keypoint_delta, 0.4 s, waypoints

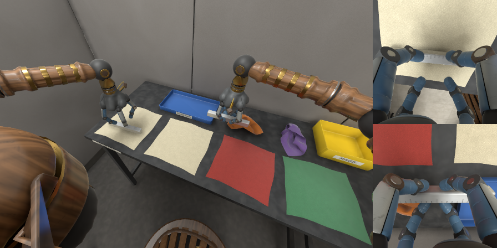R 222 546 531, 0 100 0, -36 0 93, 37, tips 0 -29 177, 27 -2 176, -2 28 177, -28 2 177. L -350 572 548, -2 100 -1, 85 2 53, 64, tips 0 42 179, 42 1 178, 0 -42 179, -42 -1 179. Base. Head 18 48. Camera 655, 0 75 66, 100 0 0

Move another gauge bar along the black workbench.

R361514441493500514504500485t499511494i489512494m512489494r512487494 L515471502503501502495501497t500500499i500500500m500500500r500500500 E499500
